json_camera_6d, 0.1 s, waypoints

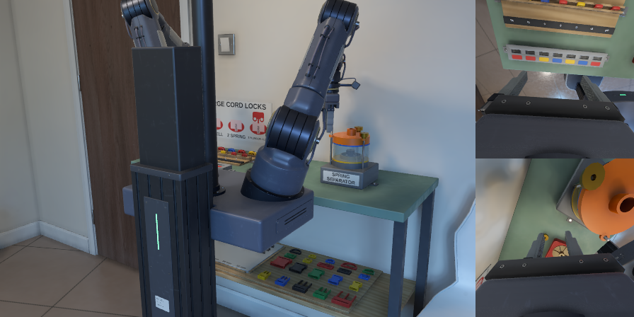R 310 -105 1559, 2 97 24, 0 24 -97, 42. L -205 -168 1697, 2 97 24, 81 13 -57, 110. Base. Camera 442, -2 -97 -24
{"right": {"position": [0.310, -0.105, 1.559], "rotation": [1.000, -0.017, -0.007, -0.002, 0.238, -0.971], "gripper": 0.042}, "left": {"position": [-0.205, -0.168, 1.697], "rotation": [0.584, -0.206, 0.785, 0.811, 0.126, -0.571], "gripper": 0.110}, "base": [0.000, 0.000, 0.000]}

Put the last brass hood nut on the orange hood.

{"right": {"position": [0.264, -0.061, 1.600], "rotation": [0.904, -0.118, 0.411, 0.428, 0.211, -0.879], "gripper": 0.041}, "left": {"position": [-0.205, -0.168, 1.697], "rotation": [0.584, -0.207, 0.785, 0.811, 0.126, -0.571], "gripper": 0.110}, "base": [0.001, 0.001, 0.000]}
